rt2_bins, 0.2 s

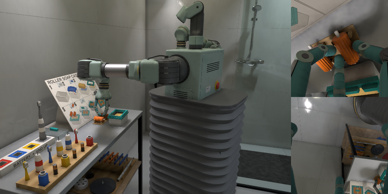R 289 -349 273, 0 0 -100, 0 100 0, 142, tips 0 -82 147, 71 41 147, -71 41 147. L 526 145 40, -6 16 -99, 34 -93 -17, 23, tips 0 33 147, 13 -8 147, -8 -5 147. Base. Camera -430 970 475, 59 -77 -26, -79 -61 0

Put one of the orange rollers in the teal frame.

0 128 128 128 128 128 128 0 128 128 128 128 128 128 128 128 128 128 128 128 128 128 128 226 128 128 128 126 130 128 129 128 128 128 128 128
